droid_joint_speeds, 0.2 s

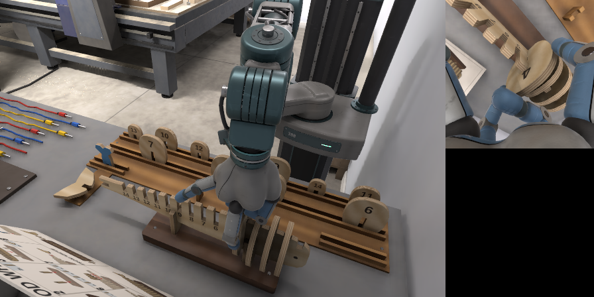R joints 43 -59 36 67 1 75 -80, 642 18 138, 3 1 -100, -9 100 0, 84, tips 0 -126 136, 71 0 158, 0 -23 98, -35 0 161. Torso joints 583. Base. Camera 950 130 578, -69 -35 -63, -47 88 3

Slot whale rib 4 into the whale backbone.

[0.05, -0.05, 0.10, 0.14, 0.00, -0.23, 0.00, 0.48, 0.000, 0.000, 0.000, 0.000, 0.000, 0.000, 0.000, 0.000, 0.000, 0.000, 0.000, 0.000, 0.000, 0.000, 0.000, 0.00]
